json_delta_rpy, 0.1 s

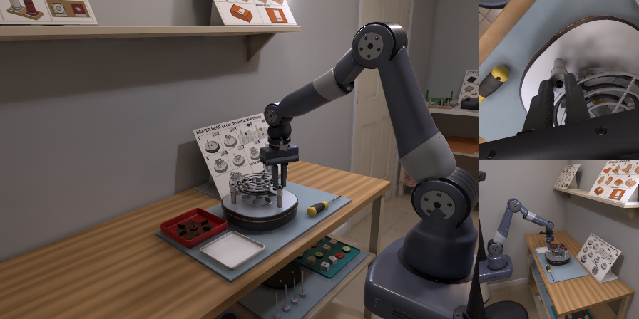R 517 8 153, 1 0 -100, 46 89 0, 15. Base. Camera -108 803 571, 67 -67 -31, -72 -69 -5

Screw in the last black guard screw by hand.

{"arm": {"position": {"x": -0.1, "y": 0.5, "z": 0.0}, "rotation": {"roll": 0.0, "pitch": 0.1, "yaw": 1.6}, "grip": 0.00}}
